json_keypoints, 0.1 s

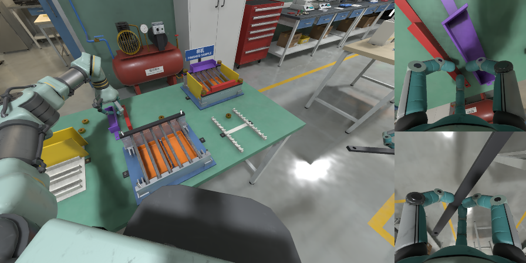R 494 -579 930, 0 0 -100, 100 7 0, 13, tips 0 -21 133, 7 9 129, -7 9 128. L 568 521 850, 0 0 -100, -64 77 0, 23, tips 0 20 133, 17 -10 132, -17 -10 132. Base. Camera 103 15 1335, 65 13 -75, 19 -98 0
{"right": {"points": [494.0, -578.7, 1050.3, 478.0, -579.7, 930.3, 510.6, -577.5, 930.4], "thumb": [0.0, -20.5, 132.5], "index": [6.7, 9.1, 128.8], "middle": [-6.6, 9.1, 128.3]}, "left": {"points": [567.6, 521.1, 970.3, 554.0, 537.7, 850.3, 581.5, 504.8, 850.2], "thumb": [0.0, 19.6, 132.7], "index": [16.6, -9.6, 132.3], "middle": [-16.9, -9.9, 132.1]}, "base": [0.0, 0.0, 0.000]}

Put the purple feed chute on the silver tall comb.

{"right": {"points": [494.0, -578.6, 1050.9, 484.2, -579.1, 930.9, 504.2, -577.7, 930.9], "thumb": [0.0, -7.2, 124.5], "index": [0.6, 0.3, 121.4], "middle": [-0.8, 0.3, 121.3]}, "left": {"points": [566.3, 530.0, 951.1, 552.5, 546.8, 831.1, 580.3, 513.6, 831.1], "thumb": [0.0, 19.6, 132.1], "index": [16.9, -9.4, 132.2], "middle": [-17.2, -10.0, 132.2]}, "base": [0.0, 0.1, 0.000]}
